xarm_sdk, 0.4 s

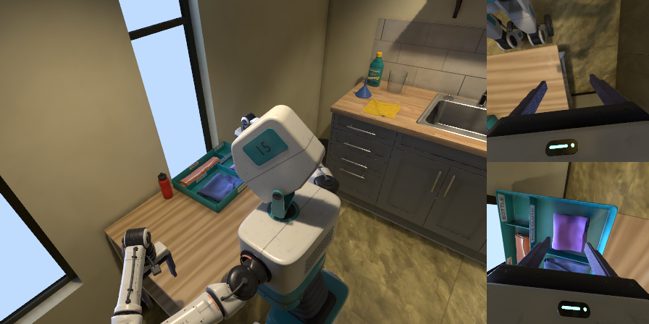R 658 -449 113, 21 1 -98, -98 -6 -21, 88. L 330 359 191, -1 0 -100, 0 100 0, 110. Base. Camera -289 524 1132, 55 -56 -62, -75 -66 -7
right.set_servo_cartesian([658.1, -448.9, 113.0, -167.7, 0.0, -86.4])
right.set_gripper_position(583)
left.set_servo_cartesian([330.2, 358.8, 191.4, -179.8, -0.3, -179.8])
left.set_gripper_position(729)
base.move(0.0, 0.0, 0.0)

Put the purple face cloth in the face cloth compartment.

right.set_servo_cartesian([640.0, -443.8, 118.3, -171.7, -0.2, -86.3])
left.set_servo_cartesian([330.2, 358.8, 191.3, -179.8, -0.2, -179.7])
